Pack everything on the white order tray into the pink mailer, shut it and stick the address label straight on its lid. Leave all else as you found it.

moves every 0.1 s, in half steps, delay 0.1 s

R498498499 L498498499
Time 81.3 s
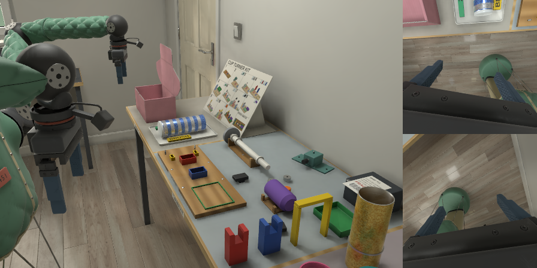C524 R441586383500600500507500400110e350535296 L417594611500600500507500400110e297552648

B499503502
B497511508
L496498500 B494522515
B491533522
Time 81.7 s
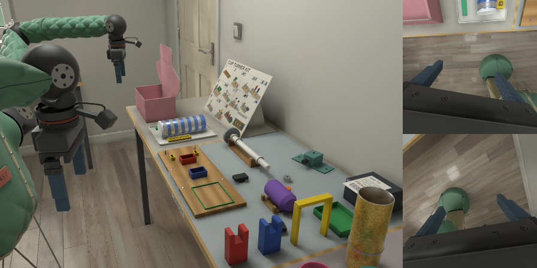C524 R442587387500600500509500400110e351535298 L414594614500600500509500400110e295552650

B488541527
B485549533
B484552536
B484555538
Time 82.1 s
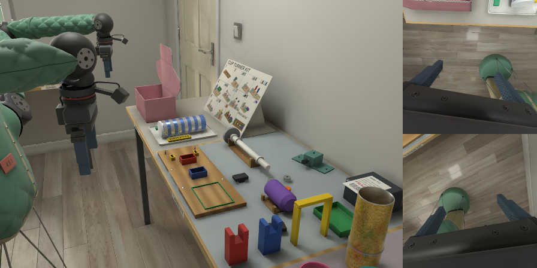C524 R440586419500600500517500402110e358534319 L393595642500600500518500402110e273552664

B483556538
B483555538
B485550535
B487545531
